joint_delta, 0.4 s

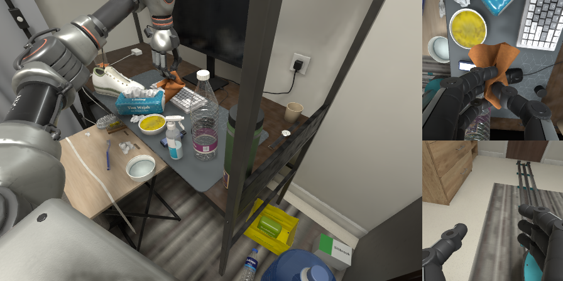R joints -43 83 -35 138 82 -79 -43, -76 -390 671, -90 16 -41, 11 98 14, 70, tips 0 -45 145, 23 43 146, 0 43 146, -23 43 146. L joints 93 51 -70 57 -101 109 -12, 636 476 991, 0 1 -100, 96 -27 -1, 2, tips 0 8 143, 23 -2 145, 0 -12 147, -23 -2 145. Torso joints 579. Base. Head 28 45. Camera 122 38 1312, 63 33 -71, 47 -88 0

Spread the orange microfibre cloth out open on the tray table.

R499501500500500501499501t500500500i500500500m500500500r500500500 L500500500501500501501498t500494497i500501500m500508497r500500500 B499500628 E499500
